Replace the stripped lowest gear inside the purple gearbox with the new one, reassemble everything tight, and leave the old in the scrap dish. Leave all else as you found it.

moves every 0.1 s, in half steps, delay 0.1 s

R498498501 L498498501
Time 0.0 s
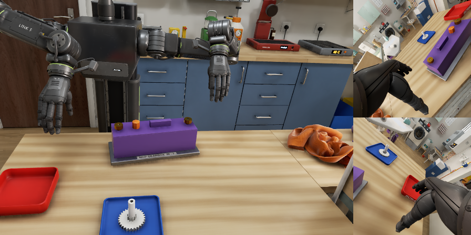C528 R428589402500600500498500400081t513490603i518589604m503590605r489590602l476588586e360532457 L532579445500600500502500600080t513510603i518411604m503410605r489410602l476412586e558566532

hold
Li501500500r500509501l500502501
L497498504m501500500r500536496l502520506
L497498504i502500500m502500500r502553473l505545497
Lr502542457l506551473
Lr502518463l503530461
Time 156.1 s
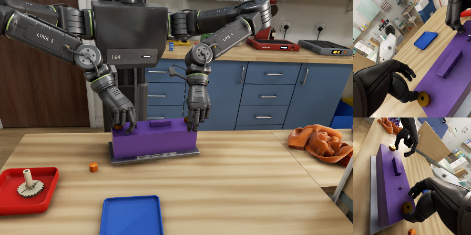C528 R467594409500600500587500451039t505510604i520562606m505562605r492534556l482533550e377523426 L515594416500600500497500600028t507479603i520438605m505439605r492467556l482468550e568522487

R528498500t510508500 L477500520t504502501e490492490
R528500484t506511500 L483500530t504505501e498494501
R519500476t501509499 L491500533t504508501
R509498475t498507499 L499502531t503511502
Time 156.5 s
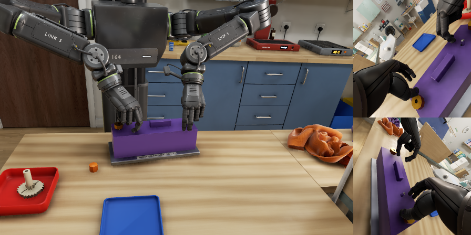C528 R471594410500600500587500451036t519513605i520562606m505562605r492534556l482533550e381522425 L512594418500600500497500600022t512473603i520438605m505439605r492467556l482468550e566521485

R502498483t496504499 L504502523t500514502
Rt493502500 Lt497515502
R500500496t493500500 Lt495513501
Rt495499500 Lt494509500
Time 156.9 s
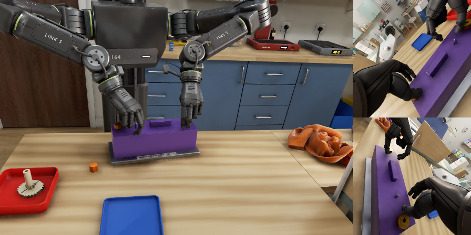C528 R472594406500600500587500450029t516521604i520562606m505562605r492534556l482533550e382522424 L511594421500600500496500600031t517482605i520438605m505439605r492467556l482468550e567521487

Rt497498500 Lt494504500
Rt499497501 Lt495500500
R494498501t500496501 L505498504t497497500
R485500494 L513498507t498495499
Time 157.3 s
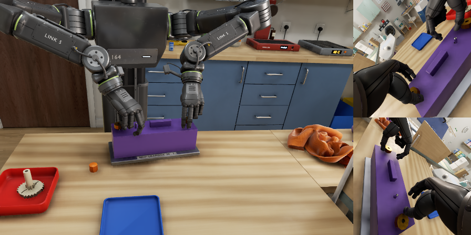C528 R473594406500600500587500451029t512520604i520562606m505562605r492534556l482533550e382522424 L512594422500600500496500600040t512491605i520438605m505439605r492467556l482468550e567521487

R476500495t500496500 L522498506t498494499
R467500498t499494500 L527498503t498493499
R464500506t498492501 L528498496t497492499
R469500515t498488501 L521498488t497490499
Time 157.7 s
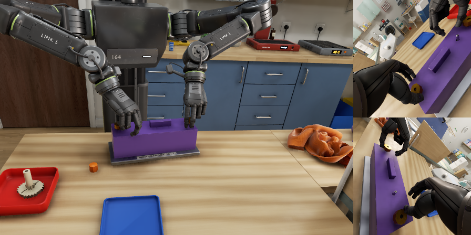C528 R470594405500600500587500451025t513524603i520562606m505562605r492534556l482533550e380523425 L514594422500600500496500600039t513490605i520438605m505439605r492467555l482468550e569521489

R479502523t500485502 L512498480t498489499
R490502531t503484502 L500498472t501490499
R502500531t506487502 L490498474t502493500
R512498530t509493501e511494496 L482498476t504494500
